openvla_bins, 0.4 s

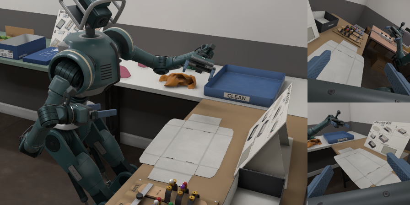R -175 25 1438, 82 -10 56, 57 15 -81, 110. L 195 -129 1810, -30 56 -77, -93 -35 11, 110. Base. Camera 853, 2 -92 -40

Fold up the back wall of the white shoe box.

128 128 128 128 128 128 255 128 128 128 128 128 128 255 168 109 122
